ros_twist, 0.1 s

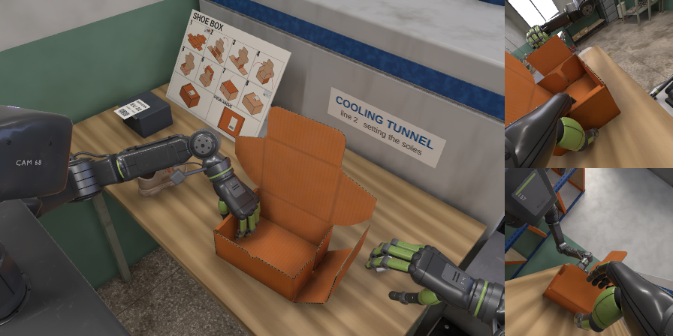R 504 -224 130, -12 70 -71, -11 70 71, 61, tips 15 10 124, 21 85 125, 4 85 125, -12 86 122, -27 85 110. L 451 111 17, -9 -5 -99, -7 100 -4, 3, tips 18 -37 124, 20 -56 125, 4 -55 124, -12 -54 121, -28 -55 109. Base. Camera 49 -343 770, 53 52 -67, 70 -71 0

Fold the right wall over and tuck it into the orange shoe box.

right_twist: {linear: {x: -0.010, y: 0.030, z: -0.173}, angular: {x: 0.00, y: 0.00, z: 0.00}}
right_gripper: {position: 0.062}
right_thumb: {thumb_x: 0.000, thumb_y: 0.000, thumb_z: 0.000}
right_index: {index_x: 0.000, index_y: 0.000, index_z: 0.000}
right_middle: {middle_x: 0.000, middle_y: 0.000, middle_z: 0.000}
right_ring: {ring_x: 0.000, ring_y: 0.000, ring_z: 0.000}
right_little: {little_x: 0.000, little_y: 0.000, little_z: 0.000}
left_twist: {linear: {x: 0.000, y: 0.000, z: 0.000}, angular: {x: 0.00, y: 0.00, z: 0.00}}
left_gripper: {position: 0.000}
left_thumb: {thumb_x: 0.000, thumb_y: 0.000, thumb_z: 0.000}
left_index: {index_x: 0.000, index_y: 0.000, index_z: 0.000}
left_middle: {middle_x: 0.000, middle_y: 0.000, middle_z: 0.000}
left_ring: {ring_x: 0.000, ring_y: 0.000, ring_z: 0.000}
left_little: {little_x: 0.000, little_y: 0.000, little_z: 0.000}
cmd_vel: {linear: {x: 0.000, y: 0.000}, angular: {z: 0.00}}
